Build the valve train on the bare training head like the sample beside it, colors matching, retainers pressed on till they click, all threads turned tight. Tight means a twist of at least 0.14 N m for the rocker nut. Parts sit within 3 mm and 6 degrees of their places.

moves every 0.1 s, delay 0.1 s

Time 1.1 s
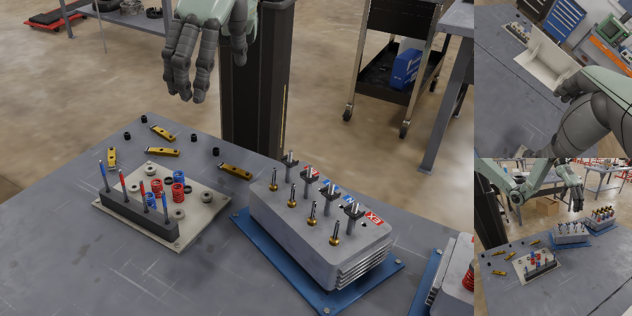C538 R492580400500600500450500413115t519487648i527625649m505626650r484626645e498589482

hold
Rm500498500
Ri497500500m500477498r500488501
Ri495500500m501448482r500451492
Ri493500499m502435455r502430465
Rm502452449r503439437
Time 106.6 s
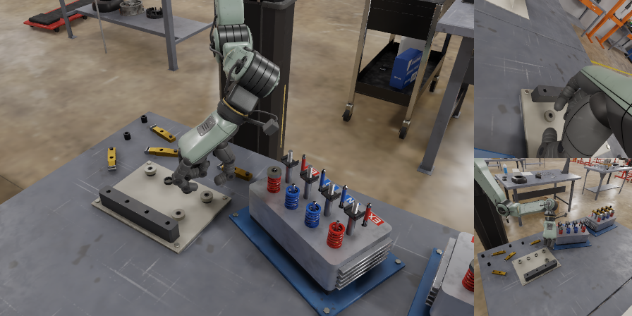C538 R481656419501600500404501472020t522529629i522584631m508553589r486549580e496616516

R475516502500530501500
R475520502500529501500
R476524501500527501500
R482524501500521500500
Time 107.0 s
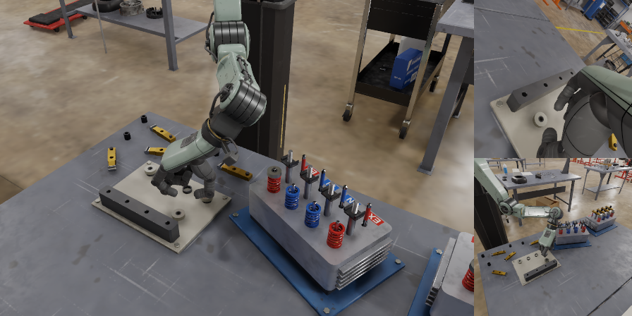C538 R470664420500600500401500517020t522529629i522584631m508553589r486549580e494610506

R490521501500513500500
R496515501500506500500
hold
hold
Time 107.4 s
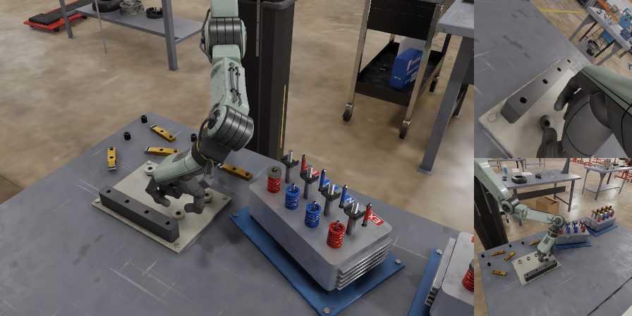C538 R466672420500600500406500534020t522529629i522584631m508553589r486549580e492606499

hold
hold
R499507501
R499514501
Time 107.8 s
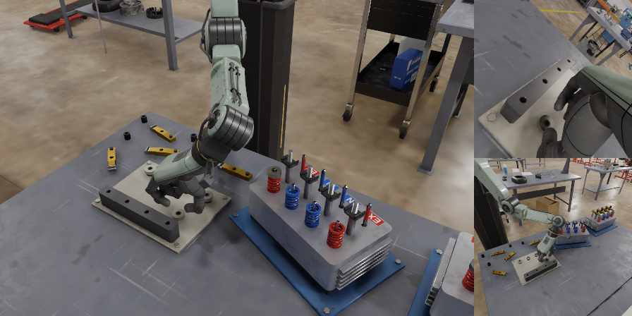C538 R466672420500600500406500534020t522529629i522584631m508553589r486549580e492606499

R499515501
R500512500
R500507500
hold
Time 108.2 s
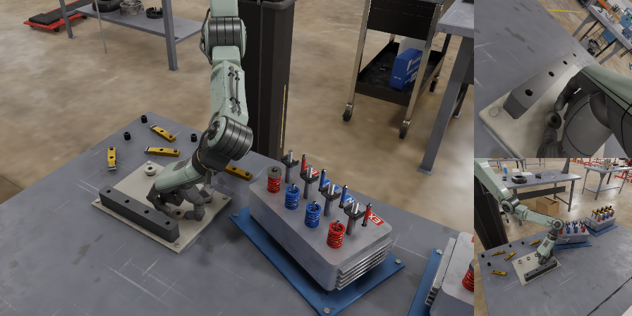C538 R466679420500600500406500534020t522529629i523584631m508553589r486549580e492605499

hold
Rt500503500i501496500
Rt500505500i501495500
Ri501495500
Ri500495500
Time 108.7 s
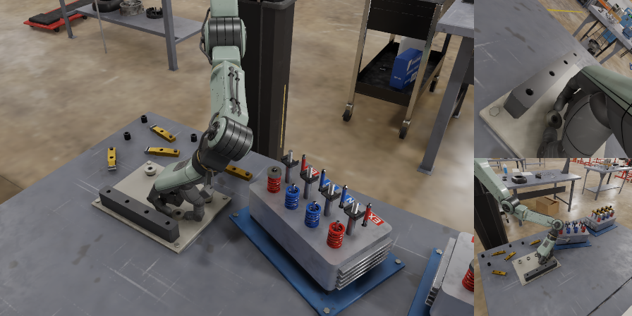C538 R466679420500600500406500534016t522532629i523581631m508553589r486549580e492605499

Rt500499500i500495500
Rt500498499i500499499
Rt500501498i500498498m500500497r500500498
Rt501505498i501497498m500500496r500500496
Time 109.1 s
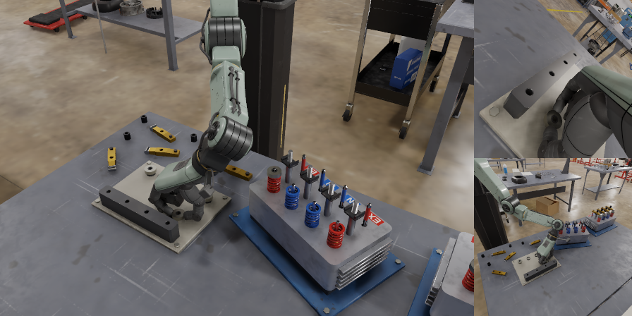C538 R466679420500600500406500534014t522532629i523577631m508553589r486549580e492605499

R500495500
R500487500500499501500t500505499i501495499m500500496r500500496
R503476499500497501500t500505499i501494499m500500496r500500497
R507465497500493500500m500500496r500500497
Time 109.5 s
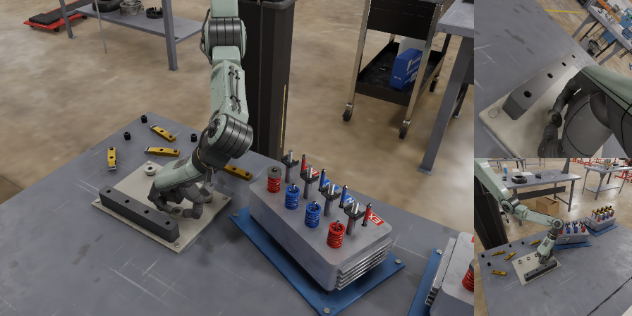C538 R466676420500600500406500533012t523534628i524577630m508553585r486549575e492606499

R512458493500487500500i501494498m500500496r500501497
R519458489500480500500t500505498m500500496r500501497
R525463487500474500500r500501497
R527470486500471500500m500500497r500501497
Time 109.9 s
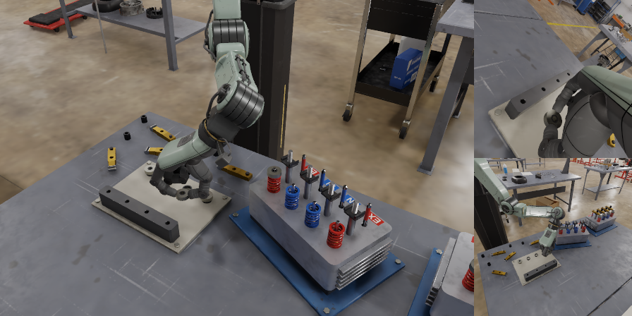C538 R471659417500600500401500514011t523534629i524577631m508553580r486550571e494609503

R528476485500470500500
R528481485500470500500i501493497m500501498r500501498
R528484485500470500500
R528487485500470500500
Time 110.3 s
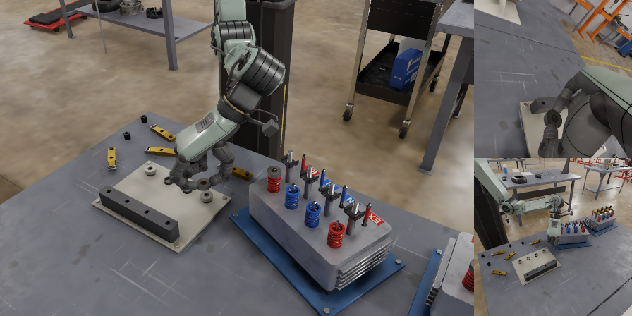C538 R483648411500600500405500469011t523535628i524577631m508553577r486551568e498611507

R528490485500470500500
R528491485500471499500
R528492485499471499500
R528493485499470499500
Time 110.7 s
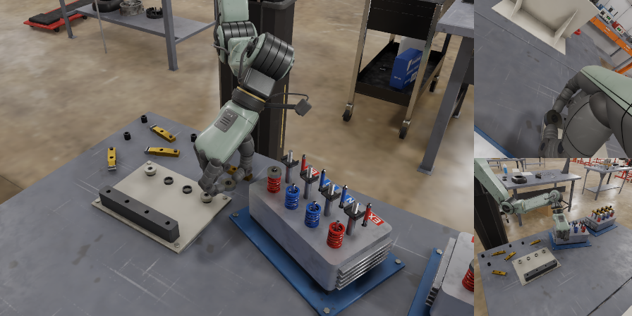C538 R496643404499600501429500430011t523535628i524577631m508554576r486551568e499612508

R528495485500470499500
R528495484500470499500
R528495485499470499500
R527495485499471499500
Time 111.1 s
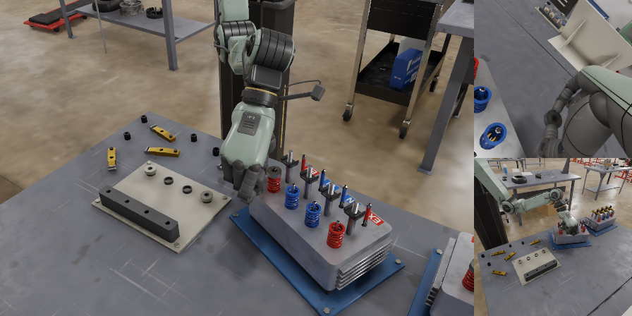C538 R508640397499600501467500405011t523535628i524577631m508554576r486551568e499611507

R527496485500471498500
R527496485500470498500
R528496484500470499500
R528497484500470499500
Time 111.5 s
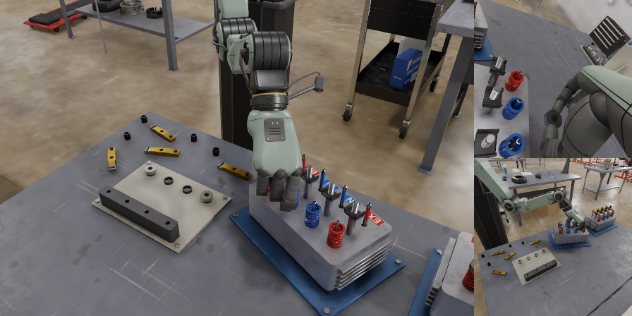C538 R521638391499600500513500401011t523535628i524577631m508554576r486551568e499606501

R528498485500470499500
R527498485500471499500
R525498486500473498500
R522500488500476498500
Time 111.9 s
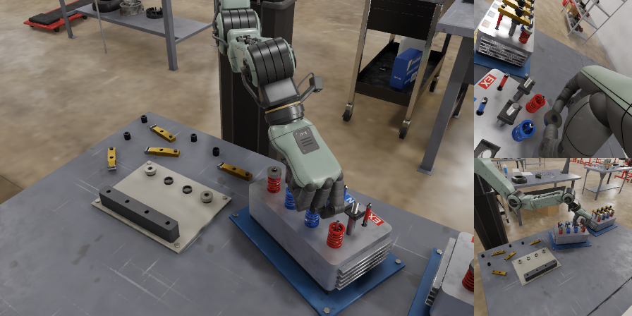C538 R533637384498600500556501417011t523535628i524577631m508554576r486551568e500596489

R519502489500479499500
R515504492500484499500
R511506495501489499500
R505505498501494499500
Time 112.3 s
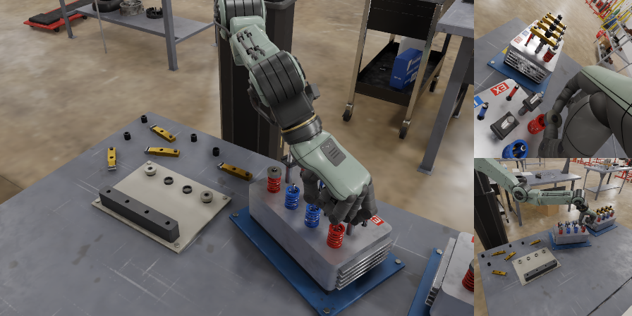C538 R542638379499600499579500439011t523535628i524577631m508554576r486551568e502583479

hold
hold
hold
R500500500499500500500
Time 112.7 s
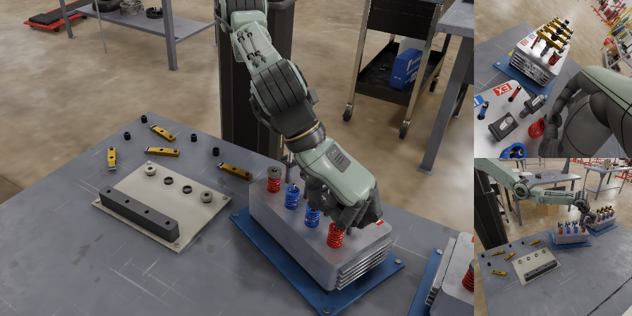C538 R543639378500600500582500443011t523535628i524577631m508554576r486551568e502579476

R500502500498500500500
R500504500498500501500
R500505499498500501500
R500504499498500500500
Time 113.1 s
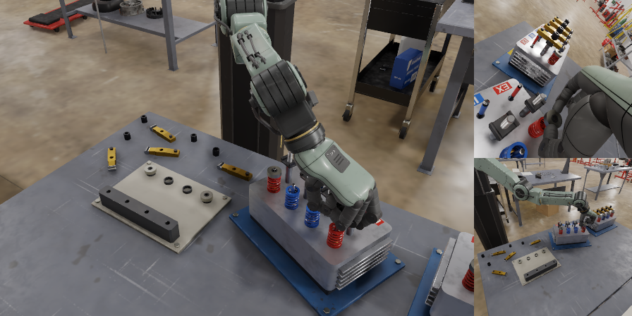C538 R543640378499600498582499443011t523535628i524577631m508554576r486551568e502581477

R500504500
R500504500
R500505501
R500505500
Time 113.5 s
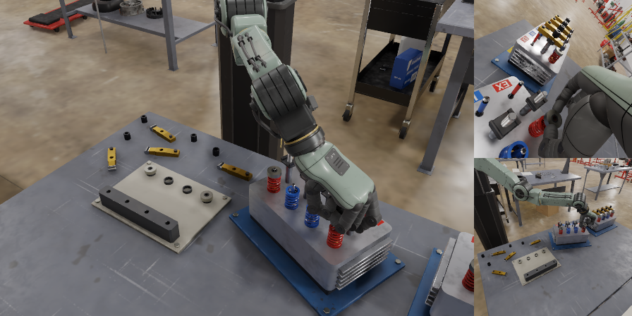C538 R543642378499600496582498443011t523535628i524577631m508554576r486551568e502582478

R500507500
R500505499
R500505500
R500503500
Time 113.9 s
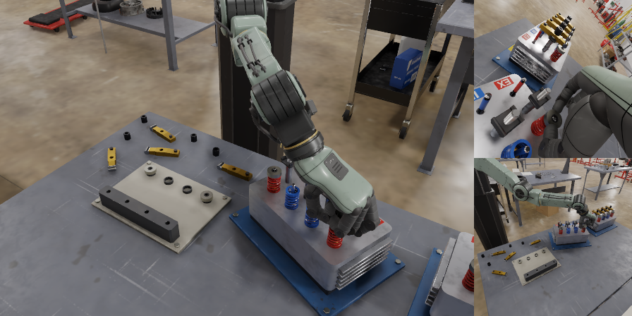C538 R543644378499600496582499443011t523535628i524577631m508554576r486551568e502582478

R500502500
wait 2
Rt500502500i500496499
Rt500500501i500499500
Rt500499500i500501500
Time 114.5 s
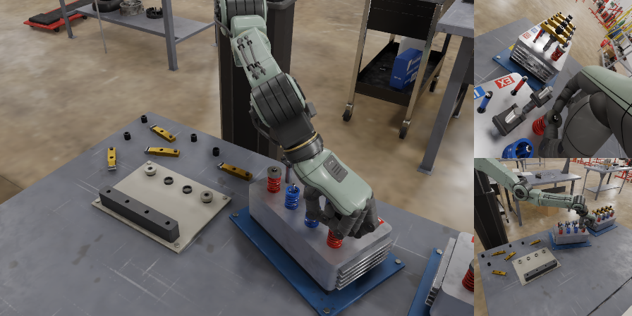C538 R543645378499600496582498443011t523535628i524577630m508554576r486551568e502582478

hold
Rt500499499i500501499
Rt500498500i500501500
Rt500494501i499505500m500500501r500500501
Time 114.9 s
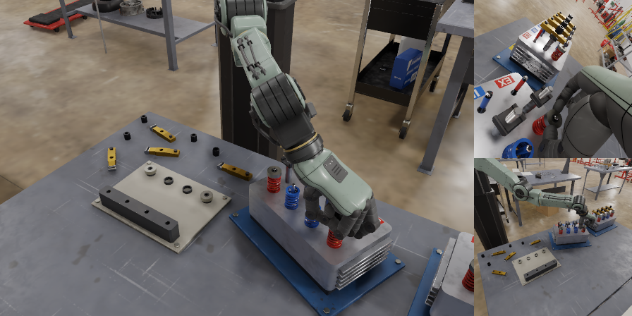C538 R543645378499600496582498443014t523533628i524578630m508554576r486551568e502582478

Rt500494501i499506500m500499506r500498506
Rt499497500i499504500m500500507r500497508
Rm500500507r500498508
R500497500t500502500m500500507r500499506
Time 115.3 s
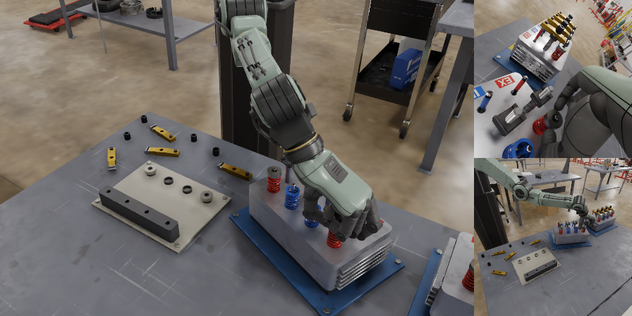C538 R543645378499600496582499443022t522528629i523584630m508553582r486548574e502582478

R500492500t500501500m500499506r500500504
R500485500
R500479501m500500502
R500478501r500500501
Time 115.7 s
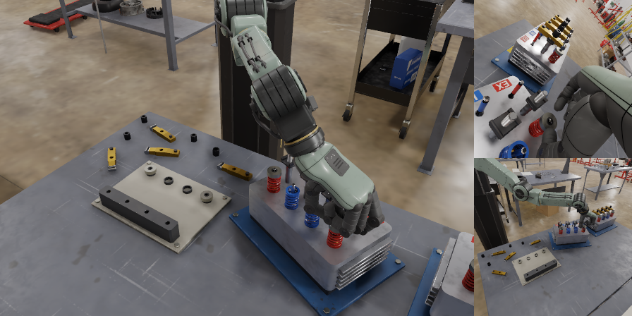C538 R543641378499600496582498443020t522529629i523584630m508552589r486548579e502582478

R500483500
R500490500
R500496500
hold
